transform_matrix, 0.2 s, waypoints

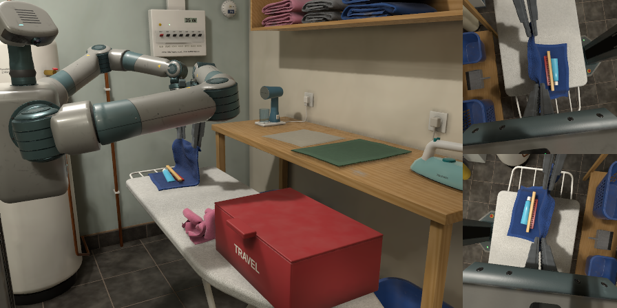R 581 79 1029, -7 22 -97, 100 0 -7, 5. L 582 234 1028, -7 -26 -96, -100 0 7, 4. Base. Camera 38 -1261 1369, 44 86 -25, 89 -46 -2
right matrix: 0.016 0.998 -0.066 0.581 0.975 -0.001 0.222 0.079 0.221 -0.068 -0.973 1.029; gripper: 0.005
left matrix: 0.014 -0.997 -0.070 0.582 -0.967 0.004 -0.256 0.234 0.255 0.071 -0.964 1.028; gripper: 0.004
base: 0.000 0.000 0.000

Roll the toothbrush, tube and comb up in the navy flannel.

right matrix: 0.008 0.999 -0.032 0.608 0.975 -0.001 0.224 0.080 0.224 -0.033 -0.974 1.021; gripper: 0.007
left matrix: 0.018 -0.997 -0.073 0.608 -0.967 0.001 -0.254 0.234 0.254 0.075 -0.964 1.020; gripper: 0.002
